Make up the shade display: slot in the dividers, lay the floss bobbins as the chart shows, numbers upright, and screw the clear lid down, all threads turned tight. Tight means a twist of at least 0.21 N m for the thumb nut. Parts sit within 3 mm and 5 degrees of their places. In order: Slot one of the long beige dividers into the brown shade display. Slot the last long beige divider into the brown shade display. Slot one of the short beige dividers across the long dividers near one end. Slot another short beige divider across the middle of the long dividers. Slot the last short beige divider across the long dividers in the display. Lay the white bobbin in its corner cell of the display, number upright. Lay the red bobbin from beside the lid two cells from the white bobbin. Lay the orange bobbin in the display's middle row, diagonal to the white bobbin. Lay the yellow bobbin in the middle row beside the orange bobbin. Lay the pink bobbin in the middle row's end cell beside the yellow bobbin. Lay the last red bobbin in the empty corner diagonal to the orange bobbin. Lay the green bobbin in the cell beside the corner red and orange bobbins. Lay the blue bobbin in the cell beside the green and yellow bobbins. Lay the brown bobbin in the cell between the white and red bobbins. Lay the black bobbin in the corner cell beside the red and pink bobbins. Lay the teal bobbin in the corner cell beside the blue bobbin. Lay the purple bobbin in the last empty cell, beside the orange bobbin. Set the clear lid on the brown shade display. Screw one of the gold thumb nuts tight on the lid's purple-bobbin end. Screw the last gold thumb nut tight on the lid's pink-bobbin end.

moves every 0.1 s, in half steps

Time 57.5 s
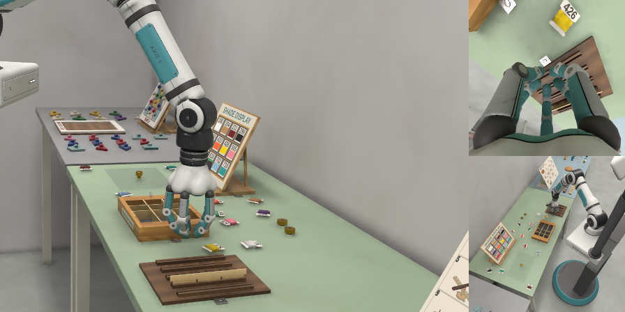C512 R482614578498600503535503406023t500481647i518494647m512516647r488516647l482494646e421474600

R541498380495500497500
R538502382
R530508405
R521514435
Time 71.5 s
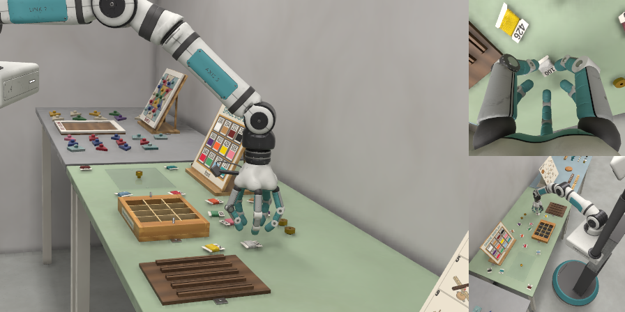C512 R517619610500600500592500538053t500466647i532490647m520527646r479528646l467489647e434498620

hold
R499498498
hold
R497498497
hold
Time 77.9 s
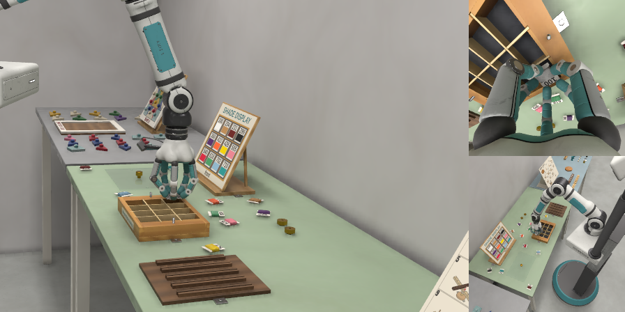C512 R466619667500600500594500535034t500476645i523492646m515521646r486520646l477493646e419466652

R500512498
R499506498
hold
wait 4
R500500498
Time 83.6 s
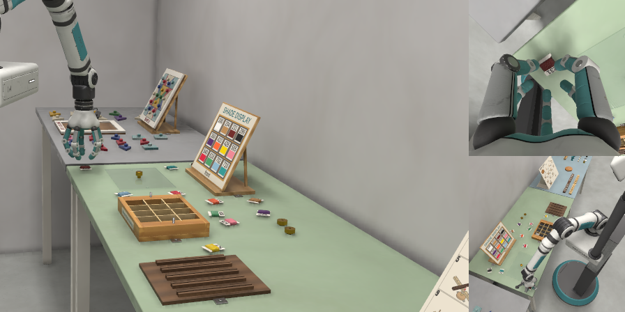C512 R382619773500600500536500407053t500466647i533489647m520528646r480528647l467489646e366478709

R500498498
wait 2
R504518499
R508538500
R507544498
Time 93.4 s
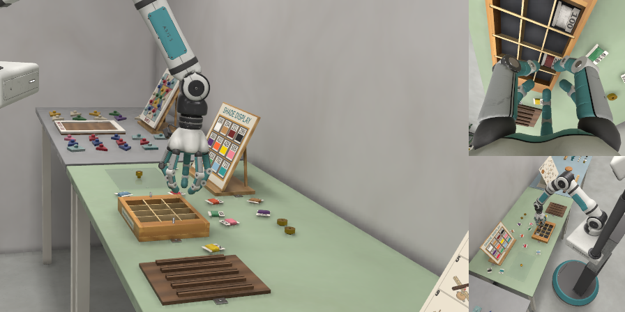C512 R473607644493600496593505465049t500468647i531490646m519526647r481526647l469490647e419461639

R484482490489590503500
R482486489487590503500
R482490489485592502500
R482494489485592502500
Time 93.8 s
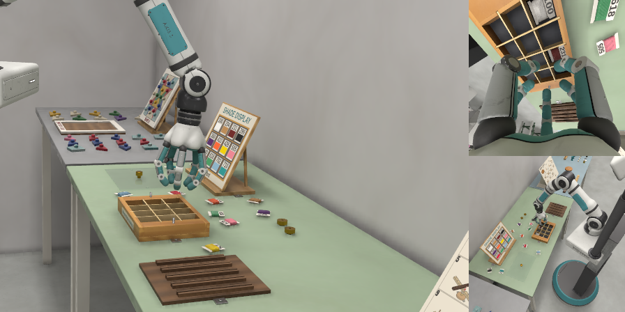C512 R470604642487599492550500414049t500468647i531490646m519526647r481526647l469490647e418460639

R482496489484590500500
R481498487482590499500
R479498486480590499500
R479498486478590498500
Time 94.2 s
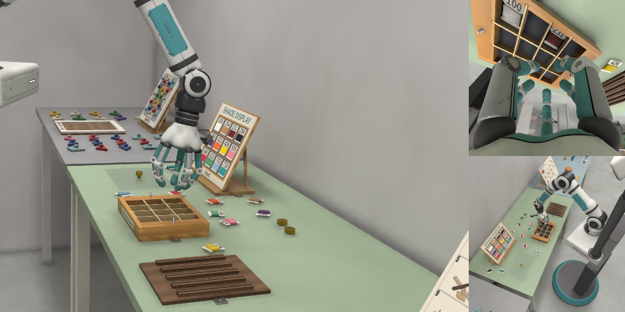C512 R466604640482598489494488401049t500468647i531490646m519526647r481526647l469490647e418460639

R478498488478588498500
R479500486476588496500
R477500484474586496500
R475498485476574496500
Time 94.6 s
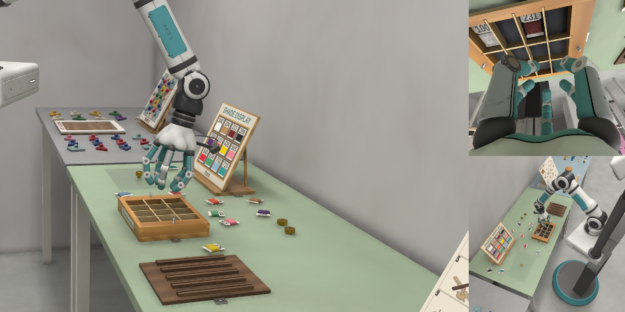C512 R461604637475596485431472433049t500468647i531490646m519526647r481526647l469490647e418461639

R477498486483558496500
R486498490490534498500
R495498495496512499500
R498498500
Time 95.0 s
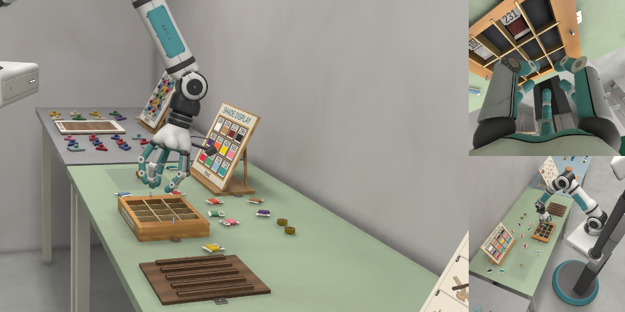C512 R459604636473595484418469452049t500468647i531490646m519526647r481526647l469490647e418460638

hold
Rt500486500i511496500m506509500r494509500l490497500
Rt500473502i516494503m510514503r489515503l484495503
Rt500470502i518494503m511515503r489515503l482494503
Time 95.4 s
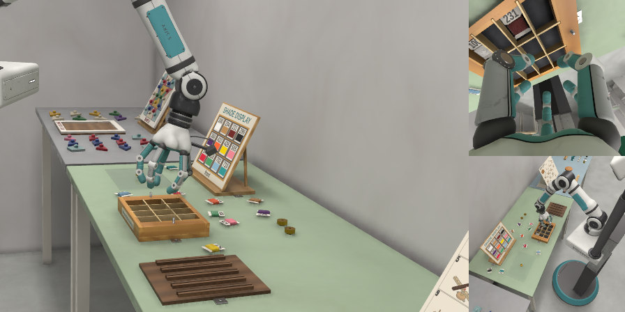C512 R459604636474595484418469451077t500449648i542486648m526536648r474536648l459487649e418460638

Rt500470499i518494502m511515502r489515502l482494502
Rt500470495i518494500m511516500r489516500l482494500
Rt500470492i518494499m511516499r489516499l482494499
Rt500474491i518494498m511516498r489516498l482494498
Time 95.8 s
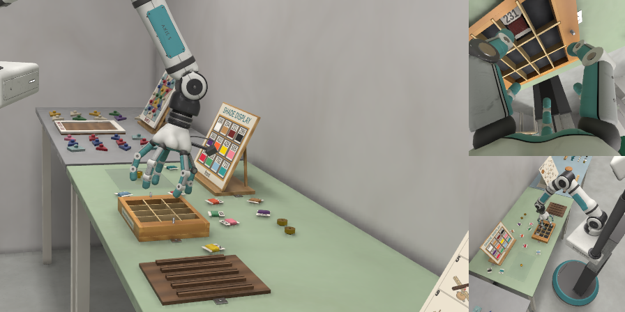C512 R459604636474595484418469451132t500411643i563479649m539554649r461554649l437480649e418460638

Rt500481493i518494497m512515497r489516497l482494497
Rt500487494i518494495m512515495r489515495l482494495
Rt500490495i518494494m511515494r489515494l482494494
Rt500491496i518494493m511515493r489515493l482494493
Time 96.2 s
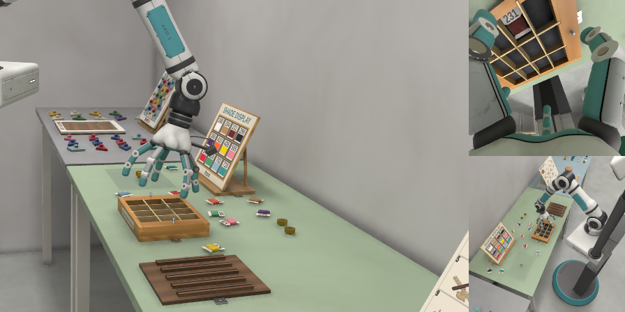C512 R459604636474595484418469451158t500394636i585472644m552572644r448573644l416473644e418460638

Rt500493497i517495492m511515492r489515492l483494492
Rt500493496i516495491m510514491r489514490l483494491
Rt500492494i513496492m508512491r491512491l487496492
Rt500493494i509497495m506509493r493509493l490497494
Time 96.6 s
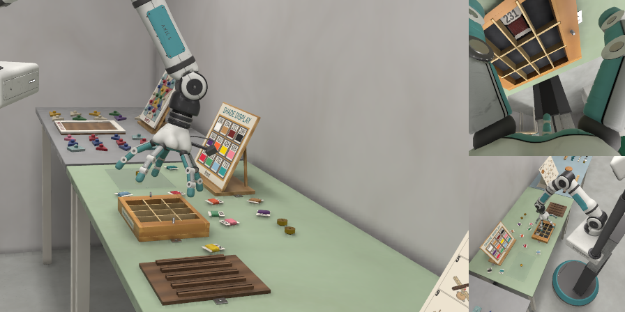C512 R459604636474595484418469451158t500383629i603466634m564588634r435589634l397467635e418460638

Rt500497496i506498496m504506495l493498495
Ri505498497m503504497r497505496l494498497
Ri505498497m503504497l495498497
Ri505498497m503504497l496499497
Ri503499498r499501499
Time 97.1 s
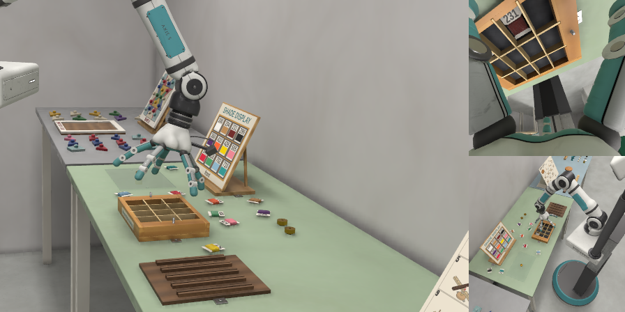C512 R459604636474595484418469451158t500382627i610464631m567593631r432594630l390464630e418460638

hold
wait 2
R477498484l498499499
R457504473
R452528469
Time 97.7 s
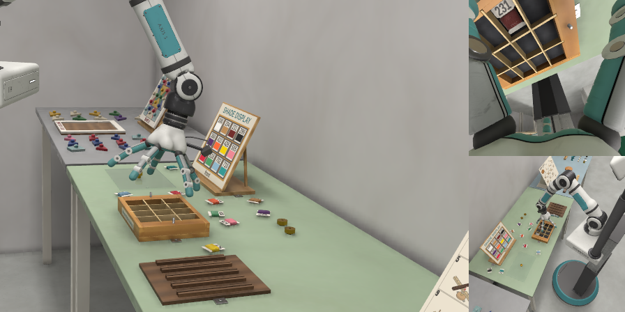C512 R454605633474595484418469451158t500382627i611463629m569595629r431595629l388464629e417458637

R461552476
R475562483
R489556493
R497538497
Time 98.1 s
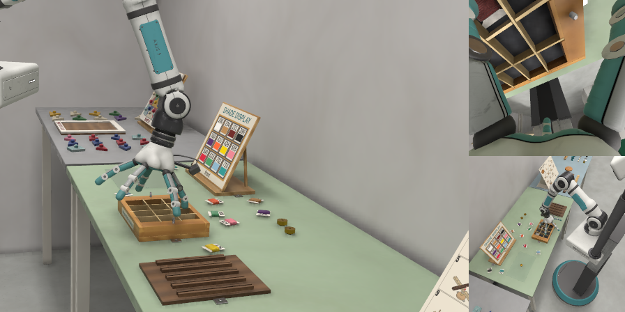C512 R449616630473595484418469451158t500382627i611463629m569595629r431595629l388464629e422465636

R498520500
R500510498
R499508498
R497504497
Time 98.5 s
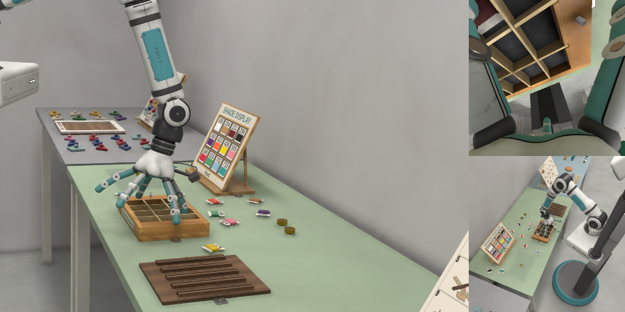C512 R449620630474595484418469451158t500381626i611463629m569595629r431595629l388464629e423468636

R495500497t500500501
R495498497
R495498497t500501503
Rt500502503
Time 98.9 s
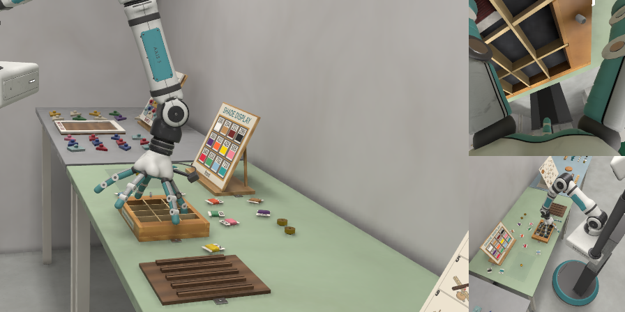C512 R449620630474595485418470451158t500380627i611463629m569595629r431595629l388464629e423467636

Rt500505504
R497496497t500508505
R497494497t500510505
R496490499t500509504
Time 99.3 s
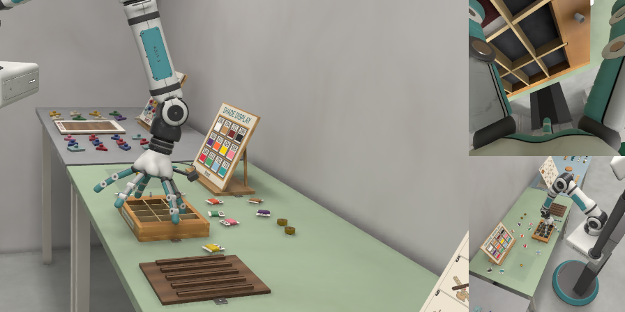C512 R449619630474595485418470451158t500387631i611463629m569595629r431595629l388464629e423467636

R496484499
R499468498t500497498
R502454500t500491495
R518446511t500491495
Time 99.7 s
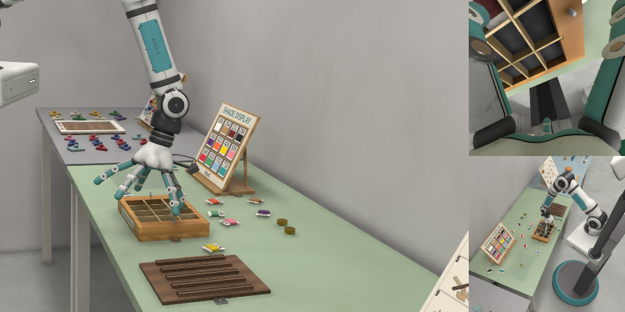C512 R449613630474595484418469451158t500387631i611463629m569595629r431595629l388464629e420462636

R534448521t500494496
R544468523
R540490522
R523500514
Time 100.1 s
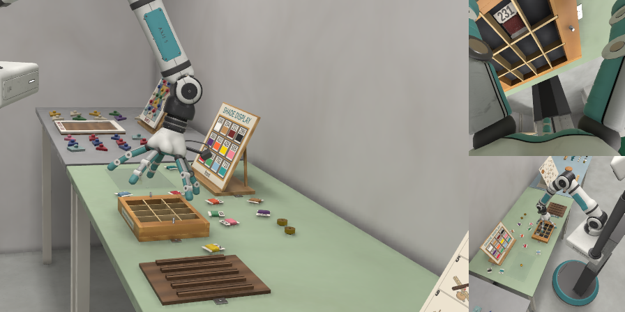C512 R457607635473595484418469451158t500382627i611463629m569595629r431595629l388464629e419461638

R507498504
hold
hold
hold
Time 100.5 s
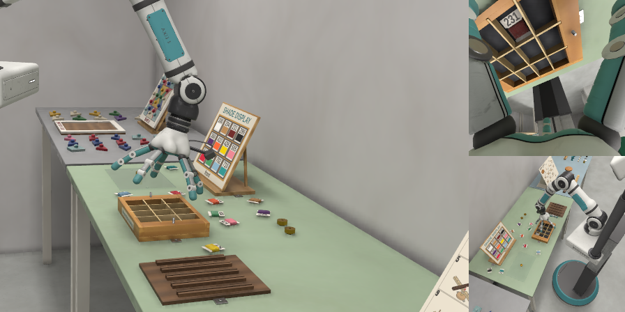C512 R458607635473595484418469451158t500382627i611463629m569595629r431595629l388464629e419462638

hold
R515498508508478500500
R528498519516452500500
R535498525523432498500
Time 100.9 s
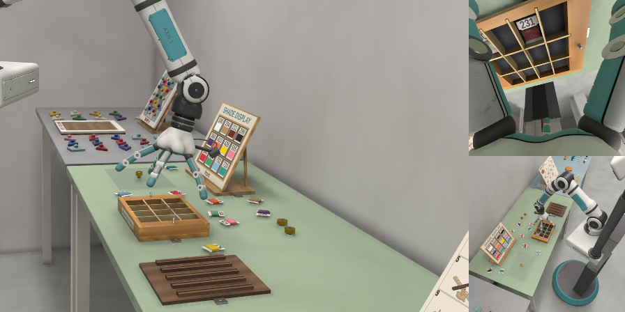C512 R462607638477596486432474431158t500382627i611463629m569595629r431595629l388464629e419462639

R534498527528420497500
R533498525528414497500
R531498522524414494500
R530498520523414491500
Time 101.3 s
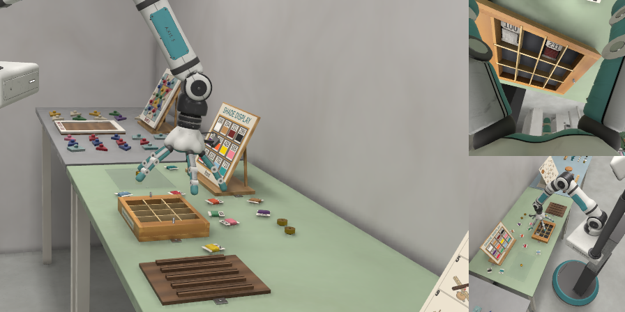C512 R470607644487599493487491401158t500382627i611463629m569595629r431595629l388464629e419462640

R528498519521412491500
R526498519518412488500
R524498519516412487500
R524498519514412487500
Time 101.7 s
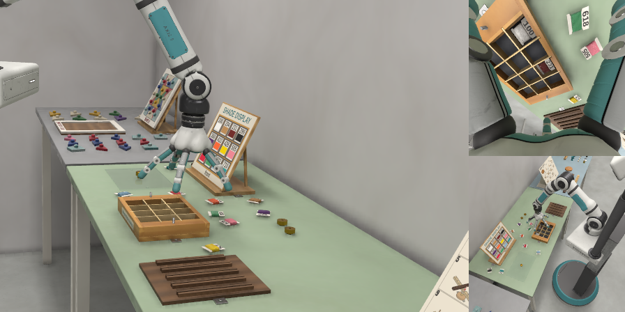C512 R476607649497600500550502413158t500382627i611463629m569595629r431595629l388464629e419461640

R525498517512414485500
R525498517508418484500
R523498516506420483500
R522500518505420481500
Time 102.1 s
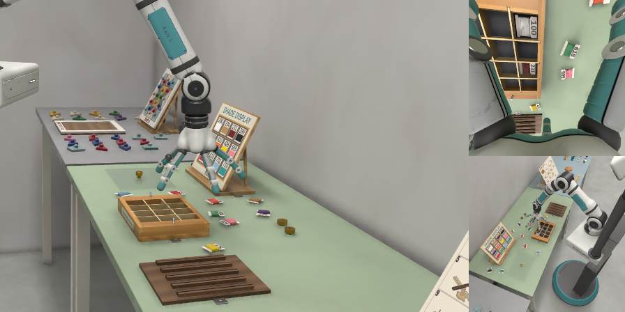C512 R482607653507599508591497458158t500382627i611463629m569595629r431595629l388464629e419462640

R523500516503422480500
R525502517501424480500
R525504517499426479500
R524508519497428479500
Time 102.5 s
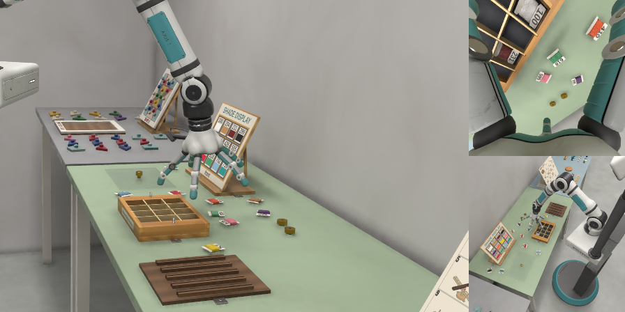C512 R488608658515598514598483513158t500382627i611463629m569595629r431595629l388464629e420463640

R524512519495432478500
R523518516495436478500
R519526513495442480500
R513538507496458484500
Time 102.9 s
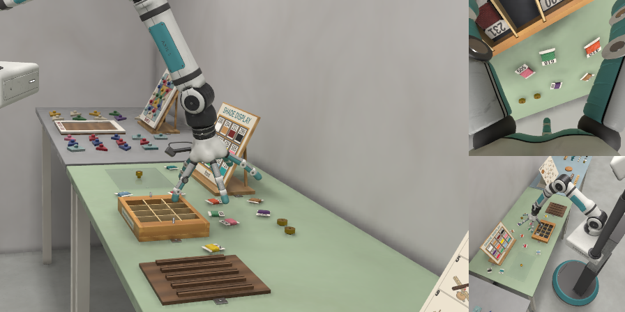C512 R494613662522596519579471554158t500382627i611463629m569595629r431595629l388464629e422467641

R503544503496474491500
R498534500499488496500
R499516498
R497508497
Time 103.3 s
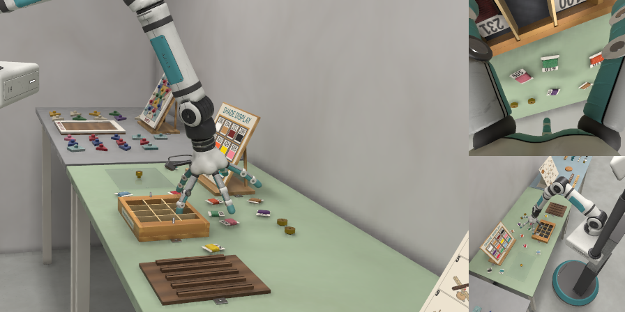C512 R494620662524595520573469561158t500382627i611463629m569595629r431595629l388464629e425473641

R499506498
hold
R500500500t500501501
Rt500502502
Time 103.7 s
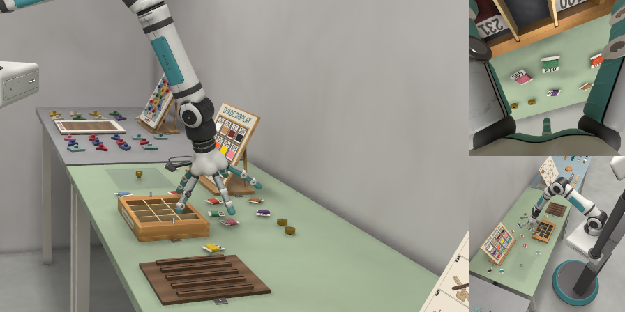C512 R494620662523595519573470561158t500381627i611463629m569595629r431595629l388464629e426474641

R500498500t500503503
R500498500t500504504
Rt500504504
R500496500t500505504
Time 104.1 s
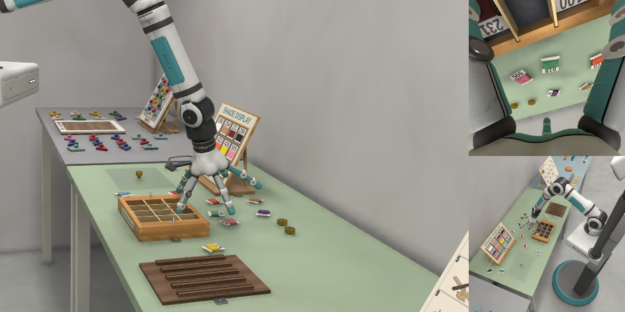C512 R494620662523595519573470561158t500382628i611463629m569595629r431595629l388464629e426474642

R502492500
R502486500t500504503
R500478498
R499464498t500499499
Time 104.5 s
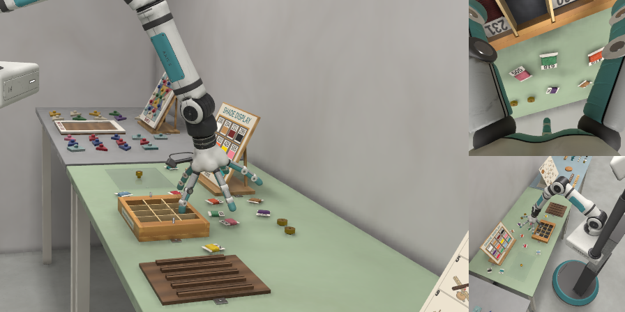C512 R494617662523595519573470561158t500387632i611463629m569595629r431595629l388464629e425472641

R493452494t500496497
R478446482t500495496
R463452468
R458472463t500498498
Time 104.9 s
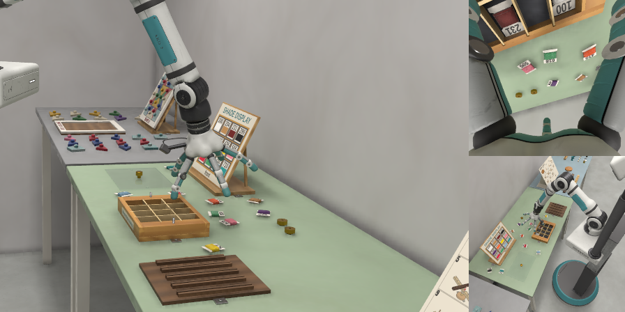C512 R490608659524595520573469561158t500382628i611463629m569595629r431595629l388464629e420463639

R463490468
R480498482
hold
R496500499
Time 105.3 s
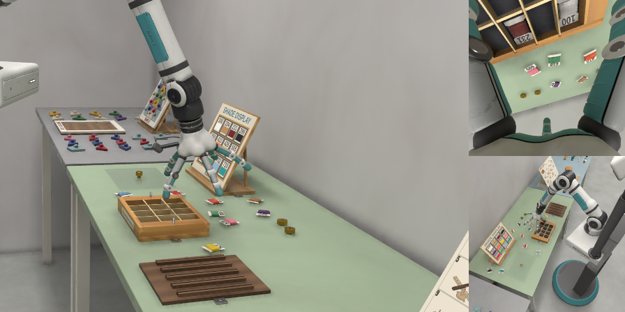C512 R486607655524595520573469561158t500381627i611463629m569595629r431595629l388464629e418460637

hold
hold
R485498486502520507500
R471498474505542514500
R468498471504554517500
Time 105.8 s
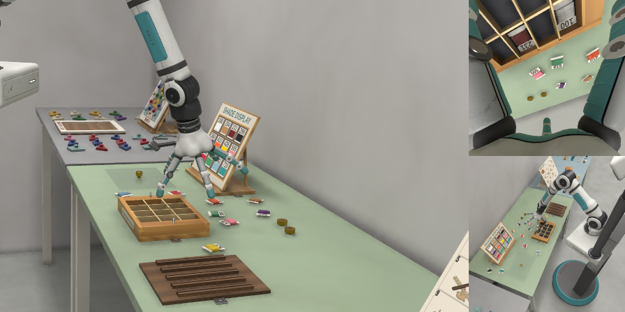C512 R483607653522596518583472549158t500381627i611463629m569595629r431595629l388464629e417459636

R470498474503558519500
R471498474503560519500
R475498475502562517500
R475498477500564516500
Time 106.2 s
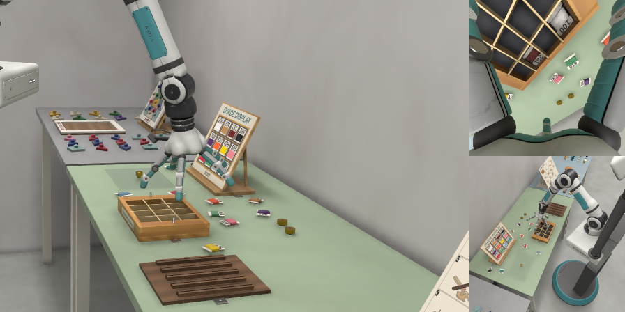C512 R477607647515598512598484507158t500381627i611463629m569595629r431595629l388464629e416457635

R474498479500566516500
R474498479498568516500
R475498477496570516500
R475498477494574515500
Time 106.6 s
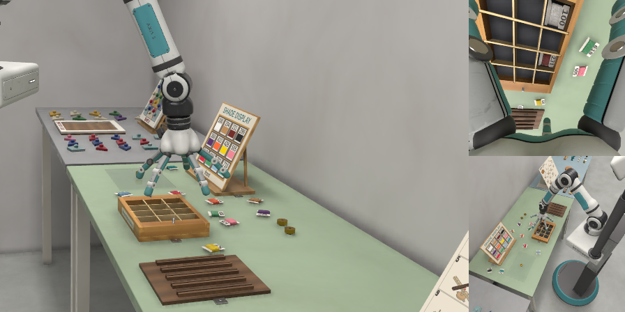C512 R472607643507600505591495459158t500381627i611463629m569595629r431595629l388464629e415456635

R475498477495576513500
R475498477493578513500
R475498477489580512500
R475500477487582509500
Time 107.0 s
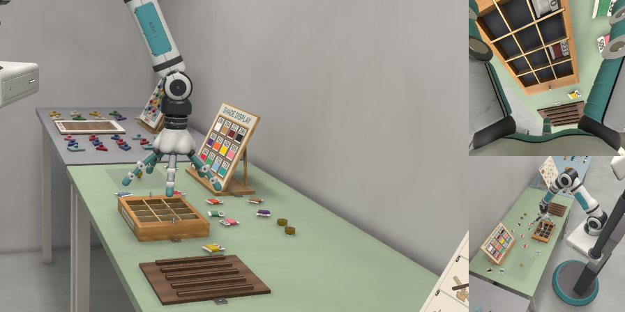C512 R466607638498600497554499416158t500381627i611463629m569595629r431595629l388464629e415456635

R473500477485584509500
R470500474484584506500
R470502474480584505500
R468504471479584503500
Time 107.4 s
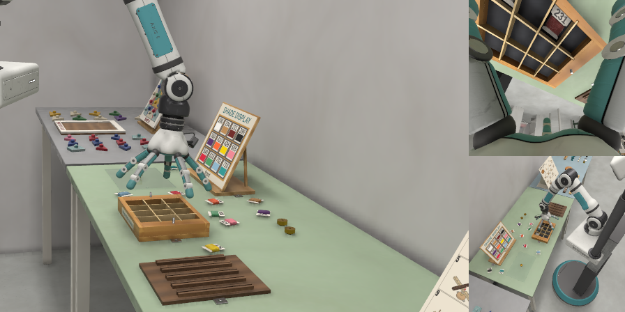C512 R460607632489599489494488401158t500381627i611463629m569595629r431595629l388464629e416457635

R468508471477582500500
R466520471475582500500
R468530473473576499500
R480542481480554497500
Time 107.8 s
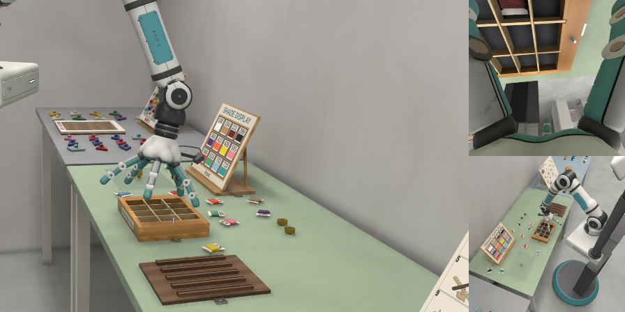C512 R453611626479596481440472425158t500381627i611463629m569595629r431595629l388464629e419461635

R490548491488530497500
R497536497496512499500
R498520500
R499510498
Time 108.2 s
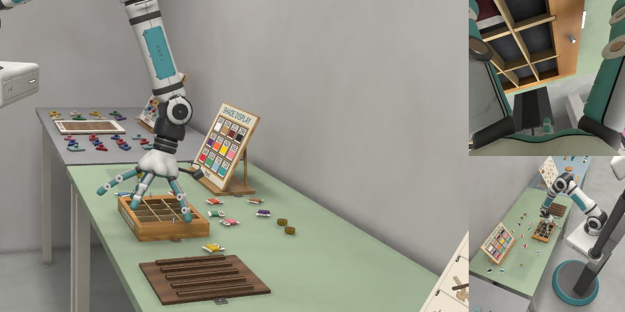C512 R452619625477595479430469435158t500381627i611463629m569595629r431595629l388464629e423467635

R497506497500500500500
R499502498
R497500497t500502502
Rt500503503
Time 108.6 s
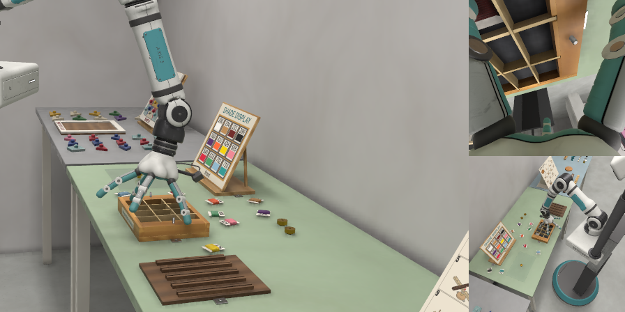C512 R452620625477595479430469435158t500381627i611463629m569595629r431595629l388464629e423468635

R497500497t500504504
Rt500506504
Rt500507505
R497496497t500507505
R495494497t500505504
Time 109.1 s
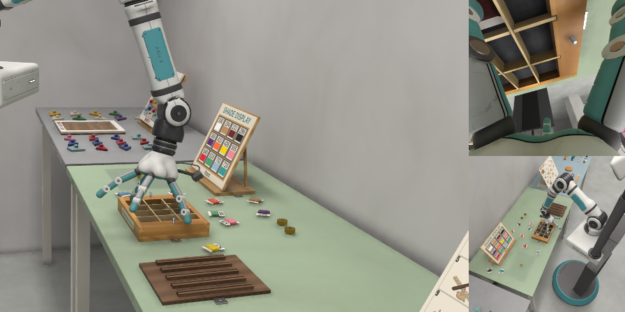C512 R452620625478595480430470435158t500386630i611463629m569595629r431595629l388464629e423467635

R497490497t500502502
R499484498
R499470498t500497499
R500454500t500495496
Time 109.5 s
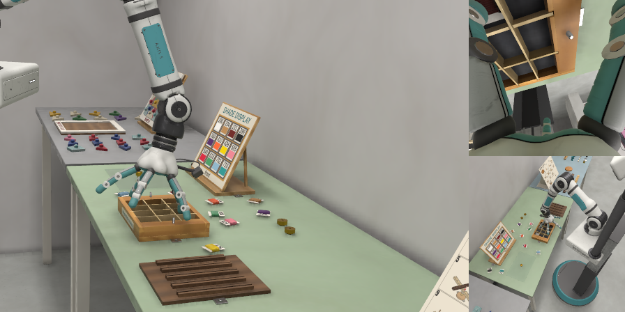C512 R452617625477595479430469435158t500387632i611463629m569595629r431595629l388464629e422465635

R515446514t500495496
R530448528t500496496
R537468534t500498498
R533488531
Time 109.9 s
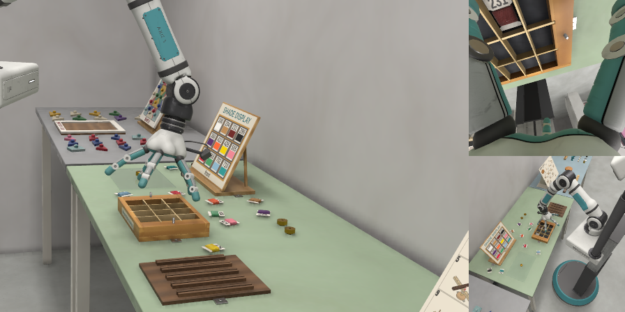C512 R457606630477595479430469435158t500381627i611463629m569595629r431595629l388464629e418460637

R518500519
hold
R499498498
hold
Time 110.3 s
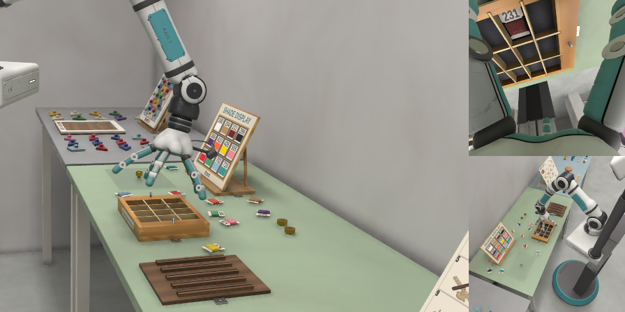C512 R460607633477595479430469435158t500381627i611463629m569595629r431595629l388464629e419462639

R500498500500500498500t500520514i477508515m486480515r514480515l524508515
R515498512506500493500t500534519i469510517m481474517r519474517l531510517
R530498526514500487500t500534516i470510514m481474514r519474514l531510514
R541498535520500478500t500523507i479507506m487482506r513482506l521507506
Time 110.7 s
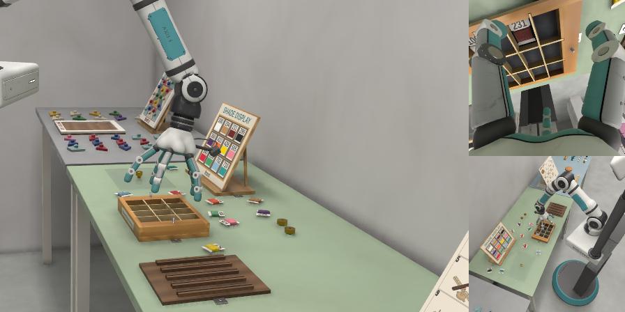C512 R464607636482597483429475434158t500411645i585472645m552572645r447572645l415472645e419461639

R542500537525500473500t500511502i486505502m491488502r509488502l514505502
R537510534523500475500i488504500m493490500r507490500l512504500
R529518526517500482500t500503500i489504500m493491500r507491500l511503500
R515514514511500490500i489503500m493491500r507491500l511503500
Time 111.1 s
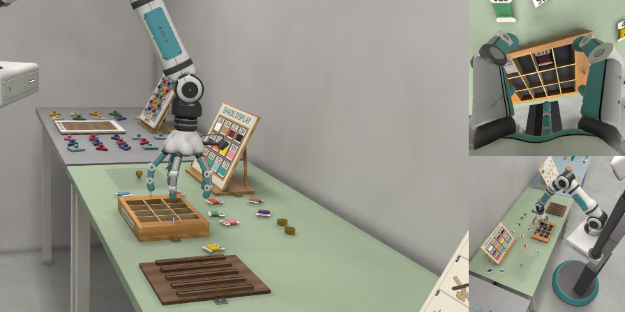C512 R472609644498600498427497432131t500423647i568478646m542558646r458558646l432478647e418461638

Rt500504500i489503500m493491500r507491500l511503500
Rt500507500i489504500m493490500r507490500l511504500
Rt500509500i489504500m493490500r507490500l511504500
R499498498t500510500i489504500m493490500r507490500l511504500
